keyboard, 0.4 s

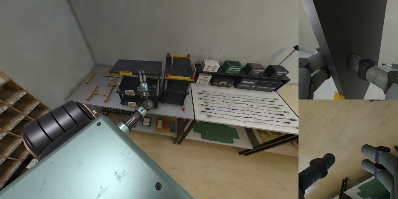R 344 730 -137, 17 98 -2, -61 12 78, 36, tips 0 -27 145, 12 26 147, -12 26 147. L -59 435 601, -19 -40 90, -13 92 38, 5, tips 0 8 140, 12 -14 146, -12 -14 146. Base. Head 40 50. Camera 1613, 0 77 64, 100 0 0

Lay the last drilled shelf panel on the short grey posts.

L> a1 f20 w1 e1 x5
